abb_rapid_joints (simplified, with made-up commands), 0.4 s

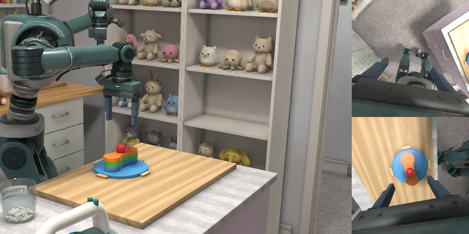R joints 81 95 -79 127 -88 92 -18, 304 -397 189, -1 0 -100, -76 65 1, 85. L joints 107 39 -73 133 -61 100 -82, 263 118 316, 0 0 -100, 0 -100 0, 110. Torso joints 459. Base. Camera 166 -1948 585, 19 95 -24, 98 -19 3
T_ROB_R: MoveAbsJ [80.9,95.2,-78.7,127.3,-87.5,91.8,-17.7], v10, fine, tool0;
T_ROB_R: g_MoveTo 85.2;
T_ROB_L: MoveAbsJ [106.9,39.5,-73.4,133.4,-61.3,99.9,-81.6], v10, fine, tool0;
T_ROB_L: g_MoveTo 110.0;
Set_torso [459.0];
Set_base [0.0,0.0,0.0];

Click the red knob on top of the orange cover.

Stop;
